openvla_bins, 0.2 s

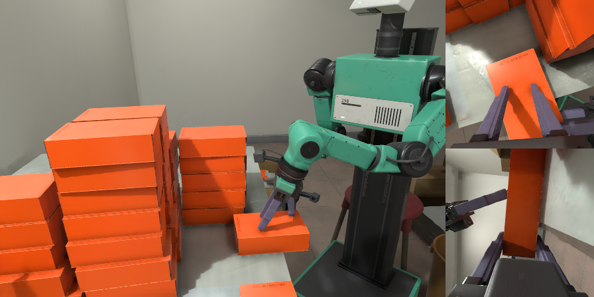R 185 200 824, -16 36 -92, 3 93 36, 51. L 103 179 770, -36 83 42, 20 -37 91, 40. Camera 522, -4 -93 -37

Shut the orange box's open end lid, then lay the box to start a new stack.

127 124 126 128 128 128 156 134 115 99 128 128 128 127
